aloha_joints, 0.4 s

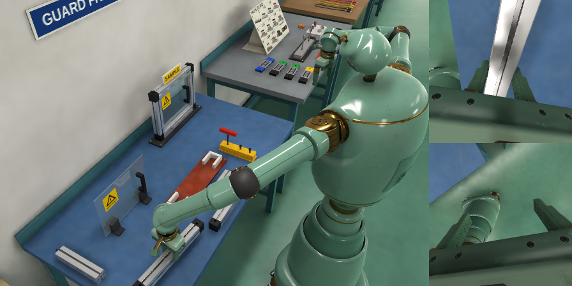R joints 118 69 -111 119 -116 105 -165, 403 -329 295, 0 0 -100, 0 -100 0, 110. L joints 80 85 -119 54 -77 62 -136, 271 728 79, 0 1 -100, 98 19 1, 40. Torso joints 356. Base. Camera -346 1082 1201, 55 -51 -66, -68 -73 -1
[1.389, 1.486, -2.082, 0.946, -1.347, 1.084, -2.380, 0.36, 2.059, 1.208, -1.929, 2.071, -2.027, 1.825, -2.879, 1.00, 0.356, 0.000, 0.000, 0.000]

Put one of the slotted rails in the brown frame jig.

[1.427, 1.517, -2.060, 0.977, -1.417, 1.129, -2.369, 0.27, 2.058, 1.211, -1.929, 2.071, -2.028, 1.824, -2.881, 1.00, 0.356, 0.000, 0.000, 0.000]
